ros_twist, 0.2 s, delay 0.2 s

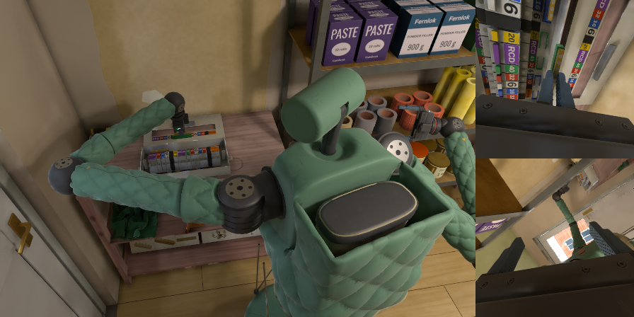R 281 -516 272, 50 86 5, -31 23 -92, 110. L 740 261 130, 25 -8 -97, 94 -23 26, 7. Base. Camera -461 454 1139, 66 -26 -71, -38 -92 -2

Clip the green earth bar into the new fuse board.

right_twist: {linear: {x: 0.004, y: -0.002, z: -0.002}, angular: {x: 0.00, y: 0.00, z: 0.00}}
right_gripper: {position: 0.110}
left_twist: {linear: {x: -0.005, y: -0.003, z: -0.045}, angular: {x: -0.11, y: 0.27, z: -0.04}}
left_gripper: {position: 0.000}
cmd_vel: {linear: {x: 0.000, y: 0.000}, angular: {z: 0.00}}
